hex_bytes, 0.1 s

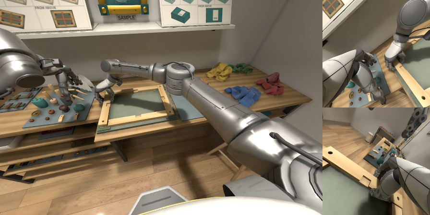R -337 455 492, -9 99 -6, -97 -10 -24, 34, tips 14 25 134, 25 75 135, 7 75 135, -11 74 131. L -397 300 399, 0 100 0, 23 0 -97, 104, tips 9 10 133, 25 -112 135, 6 -113 135, -11 -113 131. Base. Head -13 46. Camera 501, 0 72 69, 100 0 0

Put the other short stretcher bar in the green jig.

8007F8804800800800D1A800800800800800800800800800800800800800800800800800800000800800800800800800800800800800800800800800800800800
